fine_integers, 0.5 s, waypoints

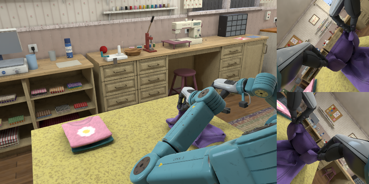R 575 -115 147, 55 0 -84, 81 28 53, 0, tips 16 39 125, 22 48 125, 6 49 125. L 574 42 146, 55 0 -84, -81 27 -53, 0, tips 15 -42 125, 21 -48 125, 6 -49 125. Base. Camera -59 536 547, 83 -40 -38, -45 -89 -5
57456,-11528,14670,15888,21062,4694,0,1574,3902,12521,2197,4812,12493,609,4893,12518,57446,4190,14620,-15938,21061,-4724,0,1494,-4246,12512,2137,-4796,12491,616,-4945,12497,0,0,0

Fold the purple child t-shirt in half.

57627,-11535,14562,15927,21079,4685,0,1932,7190,10942,1833,2999,11556,508,3879,11948,57620,4177,14519,-15934,21056,-4729,0,1925,-7385,10945,1813,-2920,11571,479,-4098,12008,-930,0,0
